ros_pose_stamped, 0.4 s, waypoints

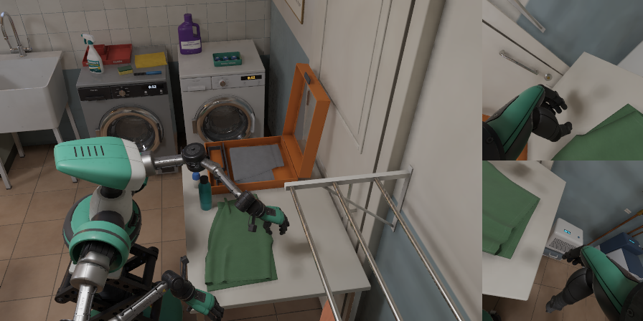R 407 -288 52, -9 7 -99, 99 -10 -10, 94, tips 15 -8 124, 21 101 126, 4 101 125, -12 101 122, -28 101 104. L 676 -5 151, 8 17 -98, -100 -3 -8, 27, tips 15 -26 124, 21 -68 125, 4 -68 125, -12 -68 121, -28 -70 109. Base. Camera 554 -1171 1418, -1 79 -62, 100 0 -1
right_pose: {position: {x: 0.4068, y: -0.2883, z: 0.0520}, orientation: {x: -0.741, y: -0.668, z: 0.011, w: 0.059}}
right_gripper: {position: 0.0937}
right_thumb: {thumb_x: 0.0147, thumb_y: -0.0077, thumb_z: 0.1243}
right_index: {index_x: 0.0209, index_y: 0.1007, index_z: 0.1258}
right_middle: {middle_x: 0.0041, middle_y: 0.1014, middle_z: 0.1252}
right_ring: {ring_x: -0.0123, ring_y: 0.1014, ring_z: 0.1218}
right_little: {little_x: -0.0278, little_y: 0.1011, little_z: 0.1041}
left_pose: {position: {x: 0.6764, y: -0.0052, z: 0.1508}, orientation: {x: -0.717, y: 0.691, z: 0.031, w: 0.088}}
left_gripper: {position: 0.0265}
left_thumb: {thumb_x: 0.0150, thumb_y: -0.0261, thumb_z: 0.1243}
left_index: {index_x: 0.0209, index_y: -0.0675, index_z: 0.1253}
left_middle: {middle_x: 0.0036, middle_y: -0.0677, middle_z: 0.1254}
left_ring: {ring_x: -0.0124, ring_y: -0.0680, ring_z: 0.1213}
left_little: {little_x: -0.0279, little_y: -0.0700, little_z: 0.1091}
base: {forward: 0.0000, left: 0.0000, turn_left: 0.000}

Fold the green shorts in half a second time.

right_pose: {position: {x: 0.4408, y: -0.1383, z: 0.0928}, orientation: {x: -0.565, y: -0.825, z: -0.005, w: 0.027}}
right_gripper: {position: 0.0936}
right_thumb: {thumb_x: 0.0148, thumb_y: -0.0071, thumb_z: 0.1245}
right_index: {index_x: 0.0209, index_y: 0.1006, index_z: 0.1258}
right_middle: {middle_x: 0.0042, middle_y: 0.1015, middle_z: 0.1251}
right_ring: {ring_x: -0.0123, ring_y: 0.1016, ring_z: 0.1218}
right_little: {little_x: -0.0277, little_y: 0.1012, little_z: 0.1042}
left_pose: {position: {x: 0.6764, y: -0.0052, z: 0.1510}, orientation: {x: -0.717, y: 0.691, z: 0.031, w: 0.088}}
left_gripper: {position: 0.0268}
left_thumb: {thumb_x: 0.0150, thumb_y: -0.0262, thumb_z: 0.1248}
left_index: {index_x: 0.0210, index_y: -0.0682, index_z: 0.1252}
left_middle: {middle_x: 0.0037, middle_y: -0.0685, middle_z: 0.1251}
left_ring: {ring_x: -0.0124, ring_y: -0.0681, ring_z: 0.1213}
left_little: {little_x: -0.0280, little_y: -0.0695, little_z: 0.1091}
